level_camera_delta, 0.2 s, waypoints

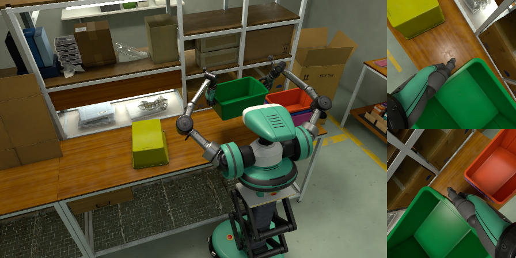R 383 1039 1620, -84 55 -5, 44 72 54, 0, tips 63 96 80, 23 73 98, 5 78 103, -13 71 99, -31 61 86. L 126 1046 1528, 64 64 42, 68 -73 8, 0, tips 63 -96 79, 23 -74 98, 5 -78 104, -13 -73 99, -31 -62 86. Base. Camera 1401, -2 65 76, 100 3 0

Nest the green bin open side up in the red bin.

R531499504500505500500t499500500i500499501m500498501r501499500l500500500 L536499519501506499500t500499500i500501500m500502500r500502500l500500500 B500500500
